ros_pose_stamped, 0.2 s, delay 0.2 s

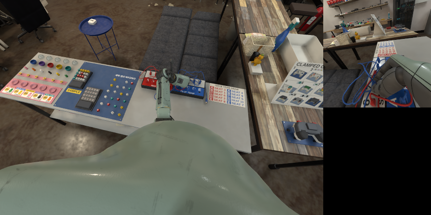R 774 -1 71, 69 -2 -73, -16 -98 -12, 2, tips 18 40 149, 23 67 152, 8 54 75, -14 52 67. Base. Camera 93 14 847, 45 11 -88, 23 -97 0
pose: {position: {x: 0.7738, y: -0.0006, z: 0.0713}, orientation: {x: -0.924, y: 0.096, z: -0.368, w: 0.029}}
gripper: {position: 0.0017}
thumb: {thumb_x: 0.0175, thumb_y: 0.0396, thumb_z: 0.1494}
index: {index_x: 0.0227, index_y: 0.0667, index_z: 0.1516}
middle: {middle_x: 0.0084, middle_y: 0.0542, middle_z: 0.0754}
ring: {ring_x: -0.0135, ring_y: 0.0521, ring_z: 0.0671}
base: {forward: 0.0000, left: 0.0000, turn_left: 0.000}

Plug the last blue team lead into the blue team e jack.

pose: {position: {x: 0.7755, y: -0.0048, z: 0.0712}, orientation: {x: -0.935, y: 0.113, z: -0.325, w: 0.085}}
gripper: {position: 0.0005}
thumb: {thumb_x: 0.0205, thumb_y: 0.0625, thumb_z: 0.1425}
index: {index_x: 0.0254, index_y: 0.0444, index_z: 0.1433}
middle: {middle_x: 0.0084, middle_y: 0.0538, middle_z: 0.0753}
ring: {ring_x: -0.0134, ring_y: 0.0522, ring_z: 0.0678}
